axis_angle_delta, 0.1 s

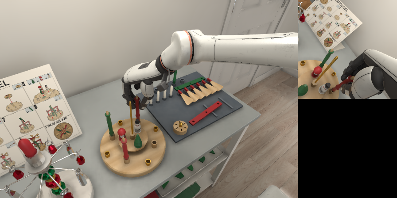R 623 176 155, 3 1 -100, 86 50 4, 4, tips 21 54 176, 34 81 178, 9 77 178, -15 61 79, -31 60 72. Base. Camera 188 417 644, 61 -40 -68, -55 -84 1

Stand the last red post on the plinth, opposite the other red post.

position: -0.1 -0.1 -0.3; rotation: -0.06 -0.44 0.89 0.4; gripper: 0.0; thumb: 0.1 0.8 -0.3; index: -0.1 -0.5 -0.2; middle: 0.0 -0.2 -0.1; ring: 0.0 0.1 0.0; little: 0.1 -0.1 0.0
base: 0.0 0.0 0.0
